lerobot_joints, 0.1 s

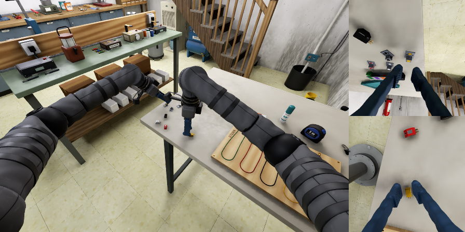R joints 64 6 -60 80 114 -141 -149, 550 20 39, -1 1 -100, 100 -7 -1, 21. L joints 68 33 -67 68 102 -66 -6, 748 150 44, 41 -49 -77, 77 64 0, 19. Camera 101 12 551, 71 11 -69, 15 -99 0
{"right_j1.pos": 64.4, "right_j2.pos": 5.7, "right_j3.pos": -59.9, "right_j4.pos": 80.2, "right_j5.pos": 113.6, "right_j6.pos": -141.0, "right_j7.pos": -149.2, "right_grip.pos": 17, "left_j1.pos": 68.4, "left_j2.pos": 33.0, "left_j3.pos": -66.6, "left_j4.pos": 67.8, "left_j5.pos": 102.2, "left_j6.pos": -65.5, "left_j7.pos": -6.2, "left_grip.pos": 16}

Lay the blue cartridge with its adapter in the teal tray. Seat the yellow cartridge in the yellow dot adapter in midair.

{"right_j1.pos": 61.8, "right_j2.pos": 5.1, "right_j3.pos": -58.8, "right_j4.pos": 79.6, "right_j5.pos": 109.7, "right_j6.pos": -140.1, "right_j7.pos": -151.3, "right_grip.pos": 17, "left_j1.pos": 66.7, "left_j2.pos": 32.8, "left_j3.pos": -66.7, "left_j4.pos": 67.5, "left_j5.pos": 100.4, "left_j6.pos": -63.2, "left_j7.pos": -7.2, "left_grip.pos": 16}
